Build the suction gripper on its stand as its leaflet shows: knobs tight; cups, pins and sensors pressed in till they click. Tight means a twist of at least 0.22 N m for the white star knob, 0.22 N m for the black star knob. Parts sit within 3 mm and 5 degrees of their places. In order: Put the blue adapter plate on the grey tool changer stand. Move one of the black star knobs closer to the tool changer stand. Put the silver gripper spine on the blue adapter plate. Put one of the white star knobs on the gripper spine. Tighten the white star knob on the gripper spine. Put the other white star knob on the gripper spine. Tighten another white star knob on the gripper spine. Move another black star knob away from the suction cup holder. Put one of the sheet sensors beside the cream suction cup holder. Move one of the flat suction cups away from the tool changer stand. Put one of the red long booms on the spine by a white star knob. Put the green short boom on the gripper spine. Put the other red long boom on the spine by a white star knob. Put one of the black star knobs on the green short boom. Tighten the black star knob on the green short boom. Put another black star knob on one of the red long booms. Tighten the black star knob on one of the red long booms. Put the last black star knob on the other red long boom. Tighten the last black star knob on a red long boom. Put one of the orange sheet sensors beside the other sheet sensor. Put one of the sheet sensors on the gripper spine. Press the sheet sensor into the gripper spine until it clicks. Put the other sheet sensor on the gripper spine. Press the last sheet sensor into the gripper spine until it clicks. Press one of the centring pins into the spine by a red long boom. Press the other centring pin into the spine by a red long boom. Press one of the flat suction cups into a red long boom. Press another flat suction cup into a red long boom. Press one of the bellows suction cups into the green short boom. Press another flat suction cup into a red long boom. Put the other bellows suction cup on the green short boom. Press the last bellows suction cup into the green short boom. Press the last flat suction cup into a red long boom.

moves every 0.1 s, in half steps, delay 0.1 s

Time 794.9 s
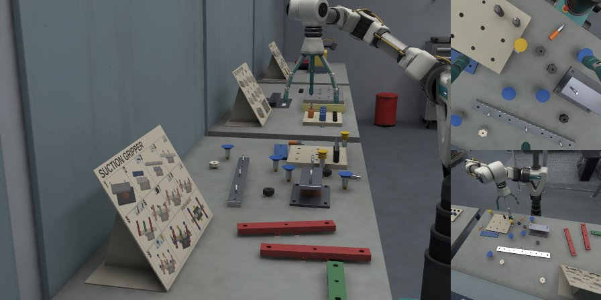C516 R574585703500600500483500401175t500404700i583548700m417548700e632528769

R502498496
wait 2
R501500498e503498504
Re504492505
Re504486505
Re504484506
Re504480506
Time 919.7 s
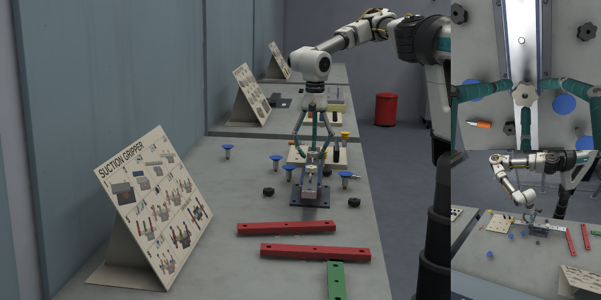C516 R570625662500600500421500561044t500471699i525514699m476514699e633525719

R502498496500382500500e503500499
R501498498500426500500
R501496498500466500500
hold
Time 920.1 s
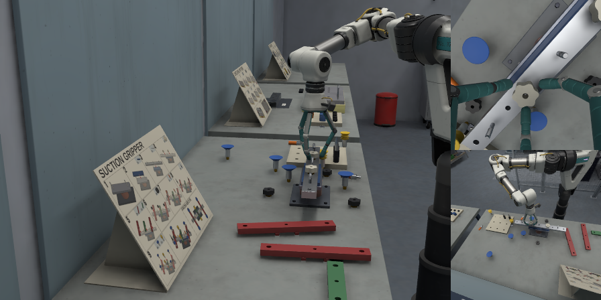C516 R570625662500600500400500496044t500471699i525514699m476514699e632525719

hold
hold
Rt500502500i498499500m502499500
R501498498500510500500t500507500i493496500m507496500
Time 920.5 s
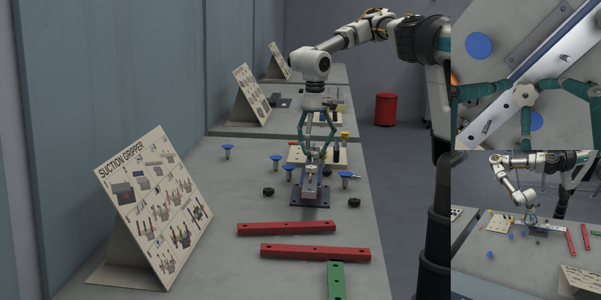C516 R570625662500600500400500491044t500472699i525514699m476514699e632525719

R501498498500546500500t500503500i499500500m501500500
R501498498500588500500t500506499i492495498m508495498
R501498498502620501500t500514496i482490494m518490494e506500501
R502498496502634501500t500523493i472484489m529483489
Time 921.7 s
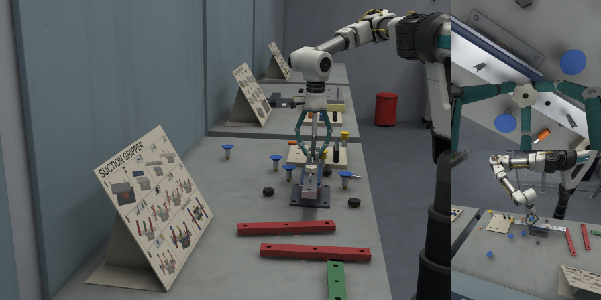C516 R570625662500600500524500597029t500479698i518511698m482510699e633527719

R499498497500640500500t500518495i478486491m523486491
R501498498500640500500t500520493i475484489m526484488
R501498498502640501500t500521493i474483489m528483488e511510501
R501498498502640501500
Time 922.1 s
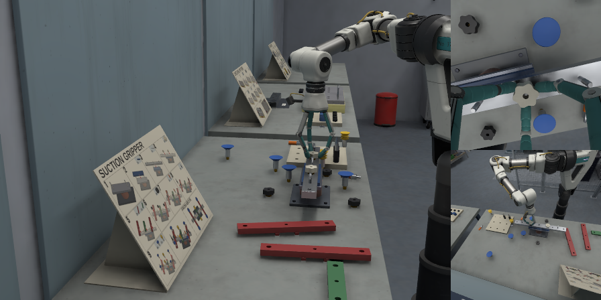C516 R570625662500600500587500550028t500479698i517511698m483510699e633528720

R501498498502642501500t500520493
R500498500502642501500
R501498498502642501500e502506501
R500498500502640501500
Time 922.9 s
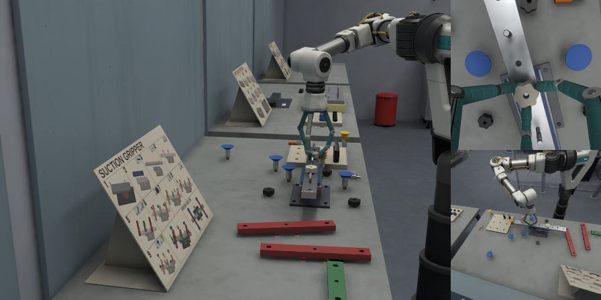C516 R570625662500600500548500412029t500479698i518511699m483511699e633530720

Rt500520493i472483488m527482488
Rm526482488
Ri472484488
hold
Rt500510497i485492495m513491495
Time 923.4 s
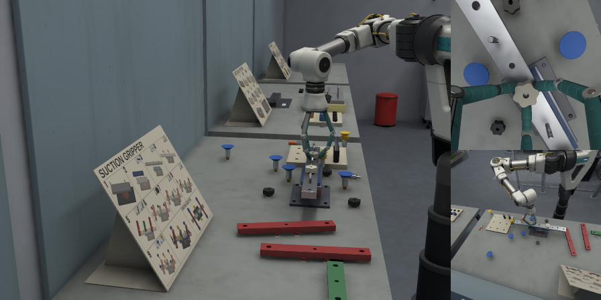C516 R570625662500600500534500406028t500479698i518510699m484511698e634531720

R501498498502498501500t500499500i500499500m500500501
Ri501500500m499500500
Rt500498500i501500500m499501500
R501498498500480500500t500498500i501500500m499501500
R503498499500448500500t500497500i502501500m498501500
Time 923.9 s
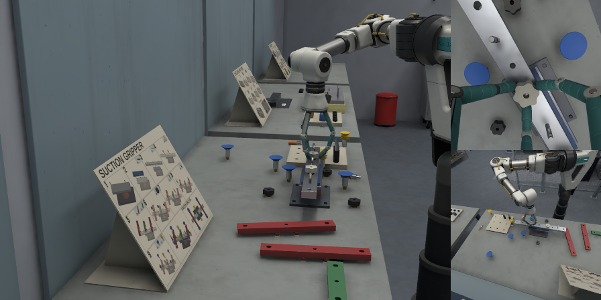C516 R570625662500600501535501406033t500477698i521511699m482512699e633531720

R503498499500416500500t500498500i503501500m497501500
R503498499500398500500m496501500e509498500
R501498498500392500500t500498501i502501500
R501498498500390500500i501501500m497501500
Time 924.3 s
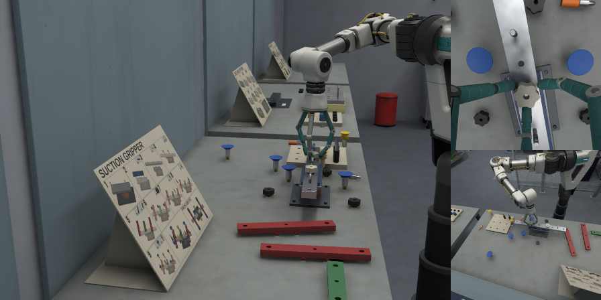C516 R570625662500600501568501426039t500475698i523512699m479513699e634530720

R501498498500390500500t500498501i501501500
R502498496500388500500t500499500e503494499
R502498496500408500500t500499500
R502498496500442500500i500501500
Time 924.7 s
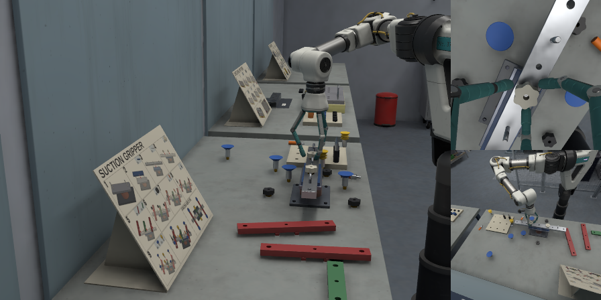C516 R570625662500600501598500481043t500473699i525513699m476514699e634529720

hold
hold
R501496498500498500500
hold
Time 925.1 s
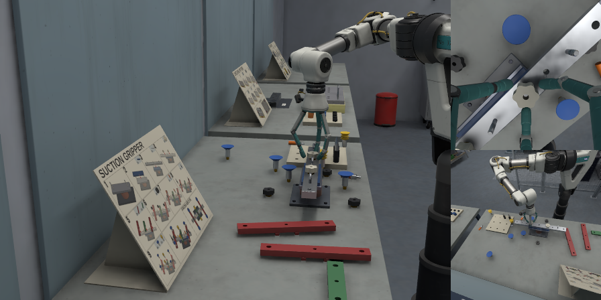C516 R570625662500600501600500506044t500472699i524514699m476514699e633528720

hold
R502498496500502500500t500502500i498499500m501499500
R502498496500506500500t500508500i493496500m506496500
R502498496500526500500t500501500i499499500m501499500
R501498498500546500500t500507498i492495498m509495498e507508499
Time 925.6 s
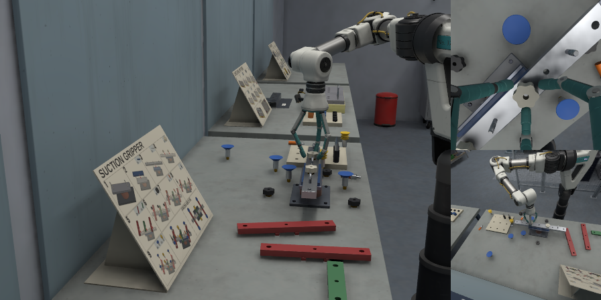C516 R570625662500600501600500505039t500475699i522513699m477513699e633528720

R501498498500564500500t500502500i499499500m501499500
R501498498500572500500i497498501m503498501
R501498498502574501500t500502500i495498499m504496499
R501498498502576501500t500512496i482492494m517488494
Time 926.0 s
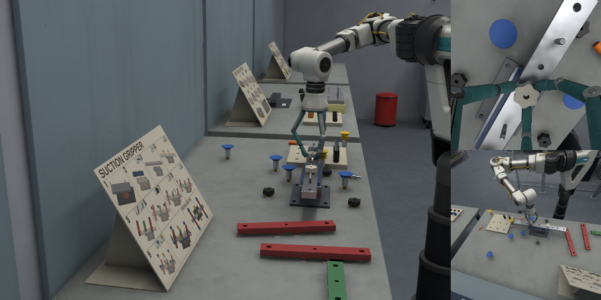C516 R570625662500600500597500475033t500478699i520510699m480513699e634529720

R501498498500576500500t500521492i471487488m526481488
R501498498500572500500t500522492i470488488m527480488e504506500
R501498498500552500500i469488488m526479488
Rt500520493i469489488m525478488
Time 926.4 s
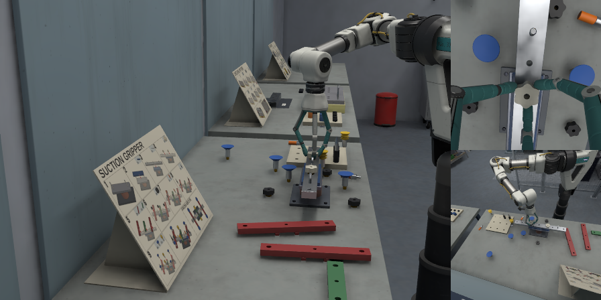C516 R570625662500600501577500437030t500480698i520508699m483514699e633529720

Rm524477488
Ri468490487m523477488
hold
Ri467491487m523476488
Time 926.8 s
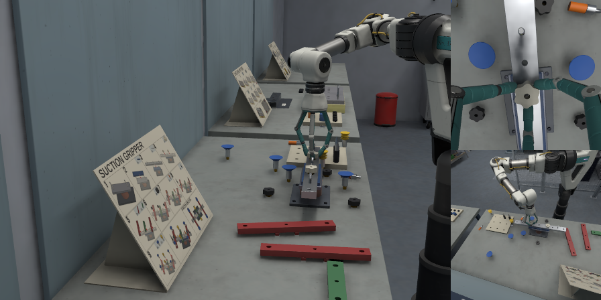C516 R570625662500600501569500428030t500480698i520508699m483514699e633530720

R504496497500510500500
R504496497500526500500i467492488m523475488
R502496496500542500500
R501498498502550501500
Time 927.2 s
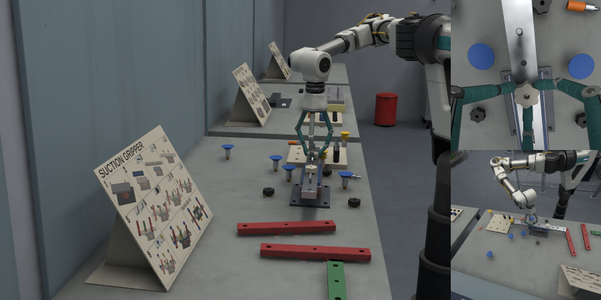C516 R570625662500600501566500425030t500479698i520508699m483513699e634530720

R501498498502552501500i466494488m522475488
R501496498502552501500e506506501
R502496496500544500500
R502496496500530500500i465496488m521471488
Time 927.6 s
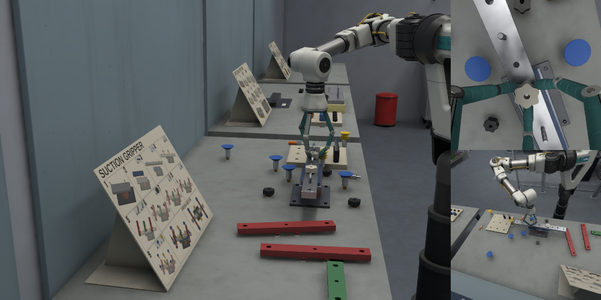C516 R570625662500600501543501410030t500479698i520508699m484514699e633530720

Ri467499488m521470487
Ri467501488m521469487
Ri467502488m521468487
Ri467503488m520467487
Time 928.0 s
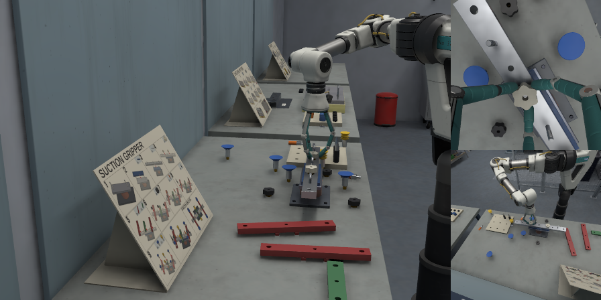C516 R571625662501600501532501405029t500480698i518505698m482516699e634531720

R496498495499504502500
R496498495499516502500i467505489m520466487
R495496497500530500500
R495496497500540500500t501519494m519465486
R493496496502542501500
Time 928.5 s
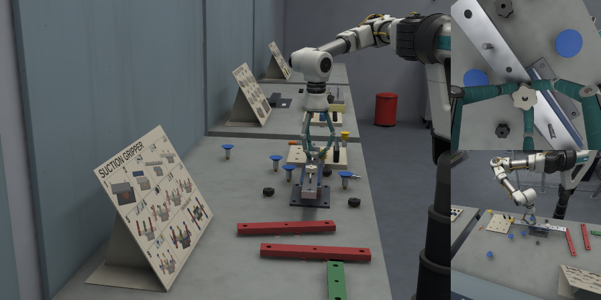C516 R571625662501600500523500403028t500481698i517505698m482516699e634530720

R493496496502532501500
hold
hold
hold
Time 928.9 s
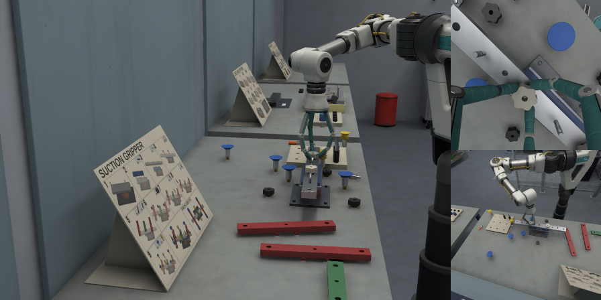C516 R571625662501600501508501400028t500481698i517503698m482517699e634530720

hold
Rt500509498i485500496m513484495
Rt500499500i500500501m500500501
R493494496i501501500m499500500
Rt500498500m497500500
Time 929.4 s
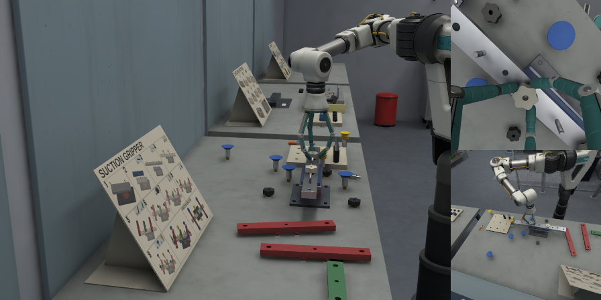C516 R571625662501600501507501400031t500479698i520502699m484519699e633530720

Ri500503499m496499500
Rt500498500m497500500
Rt500497500i500504499m498501500
Ri499504499
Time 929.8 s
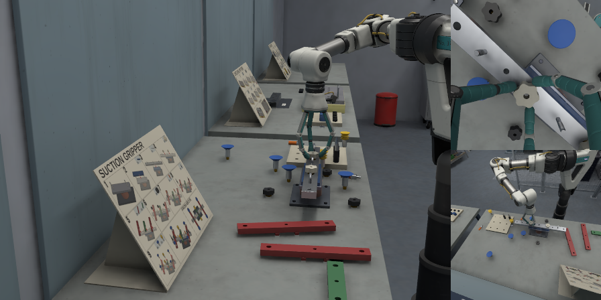C516 R570625662501600501506501400037t500477698i523504699m480518699e633530720

R501484498499498502500t500497500i501507500m498499500
R501460498499494502500t500497501i501509500m497497500
R511440514497484501500t500497501i502509501m497497500e553506498
R526434542496472500500t500497501i502504501m498498500
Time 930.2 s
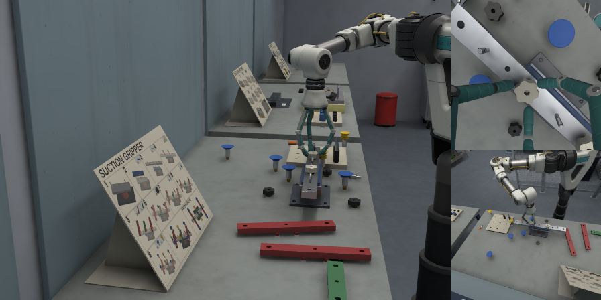C516 R570621662500600501508501400043t500473699i524513698m477517699e634530720

R543444574495462502500i501500501m498499500
R558464597495458502500m499499500
R564486609495458502500e651492464
R565504611495456502500e634496458
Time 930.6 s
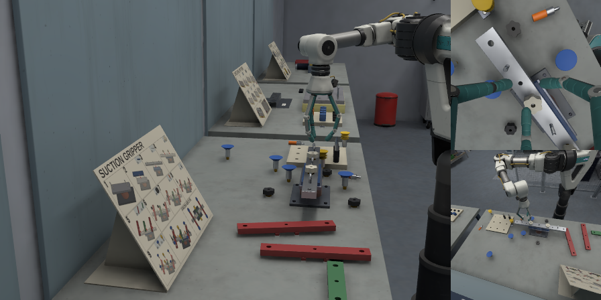C516 R577613674499600497528498404046t500471699i526515699m475515699e653530717

R559526604494456504500e611504458
R554550593495452504500e583506464
R540572572495454504500e555514476
R528592550495456504500e526522489
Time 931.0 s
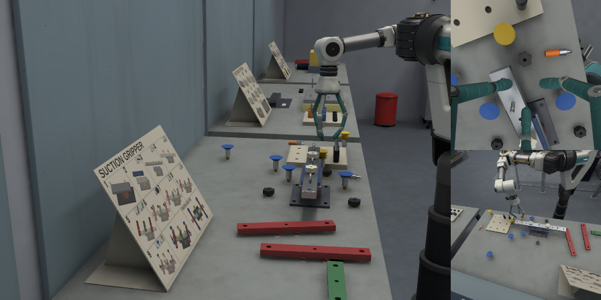C516 R586618691499600493552495415046t500471699i526514699m475515699e673530711

R515592528495462504500e505524498
R507578513498470504500
R503554504501480503500
R501528498
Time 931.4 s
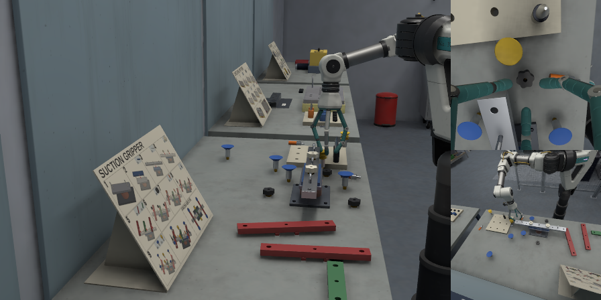C516 R589633697498600490569494428046t500471699i526514699m475515699e676533709

hold
hold
hold
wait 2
R497498496
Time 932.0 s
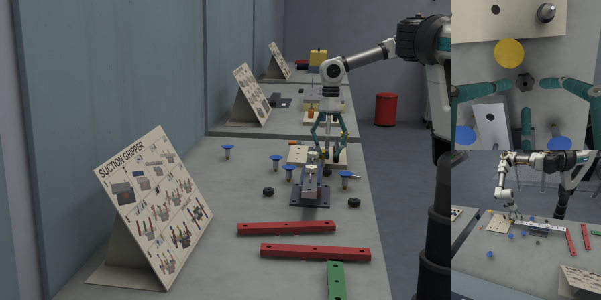C516 R589635697498600491571495430046t500471699i526514699m475515699e675533710

R496498495
hold
hold
hold
hold
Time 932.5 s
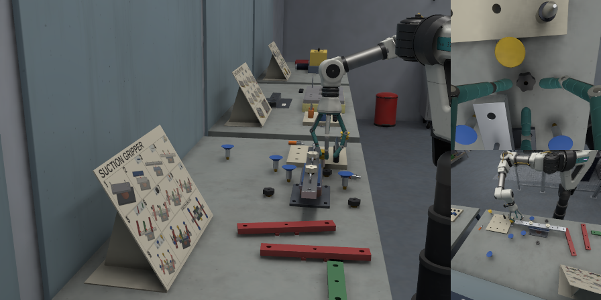C516 R589635697498600491571495430046t500471699i526514699m475515699e675533710

R498518495
R499538493497498501500e489520504
R498556490e486526506
R497560492e483526507
R498556490e480522508
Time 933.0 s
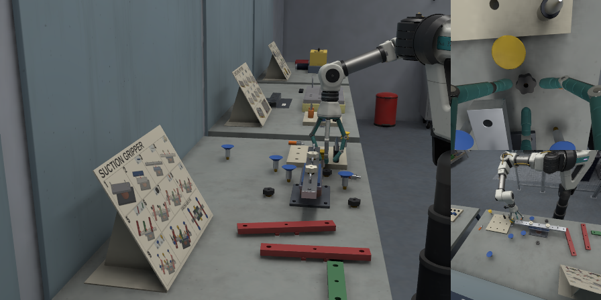C516 R589640696498599490571494430046t500471699i526514699m475515699e673535710

R499546493e481520506
R498530495
hold
hold
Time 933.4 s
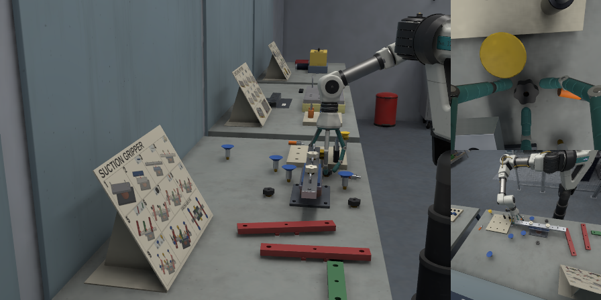C516 R588649695498599490571494430046t500471699i526514699m475515699e671538711

hold
hold
Rt500505500i495498500m504497500
Rt500510500i490495500m509494500
Rt500511500i490495500m510494500
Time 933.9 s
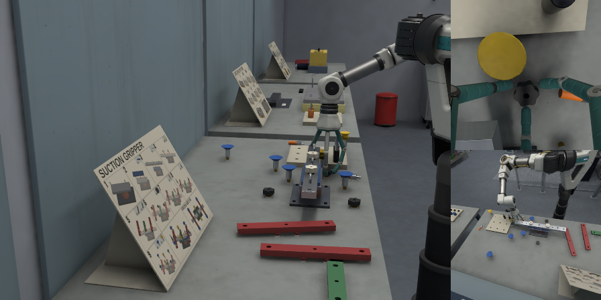C516 R588650695498599490571494430041t500474699i523513699m477514699e670539711

Rt500505499i493496498m507496498
Rt500511496i484490494m516491494
Rt500519493i474485489m525485489
R501488498t500521492i473484488m526485489
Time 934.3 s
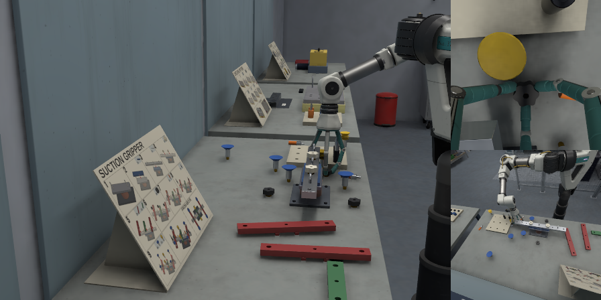C516 R588650695498599490571494430029t500480699i518511699m482510699e670539711

R500470500t500520493
R501448503i475484489
R501430503t500518494m526485489e522480493
R503428504e518486491
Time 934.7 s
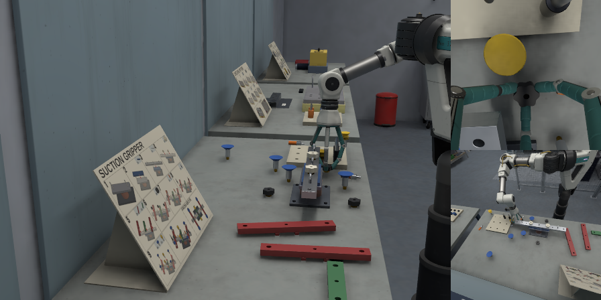C516 R588645696498599490571494430027t500481698i517511699m482510699e672537711

R501438503
R502458501
hold
hold
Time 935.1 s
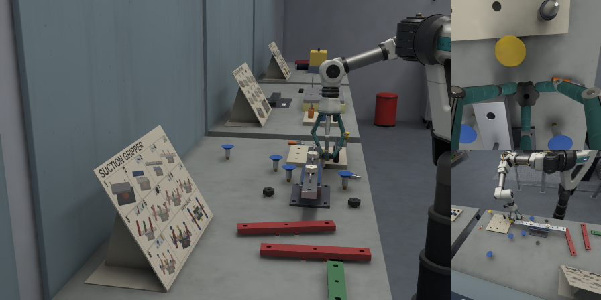C516 R589635696498599490571494430027t500481698i517511699m482510699e675534710

hold
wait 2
R498468499i475483489m527486489
R492438498e504490500
R471408499
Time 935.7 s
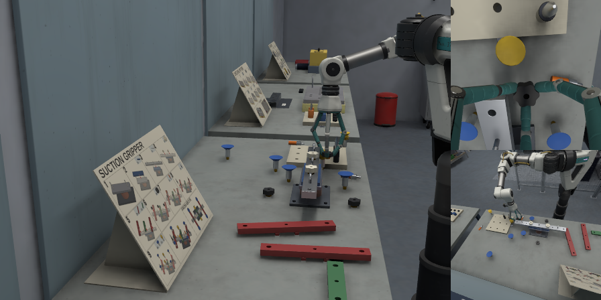C516 R589633697498599490571494430027t500481698i517511699m482510699e675534710

R447402498503500499500
R410430501e418492537
R382470503e383506546
R366508504501500498500e357516546
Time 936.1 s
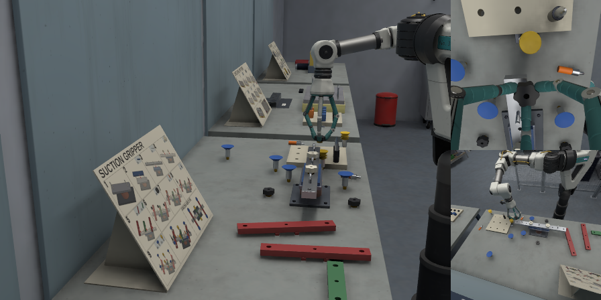C516 R579619697498600491572495430027t500481698i517511699m482511699e671530712

R361532503e349512540
R363542504
R364546503
R366546504502500501500
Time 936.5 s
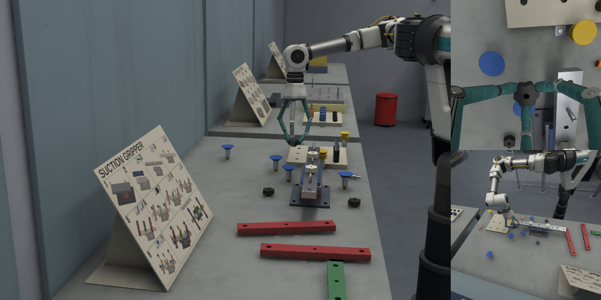C516 R556624698499600490571494430027t500481698i517511699m482511699e647532719

R367548502
R371548502504500502500
R380550502
R395554503504500502500
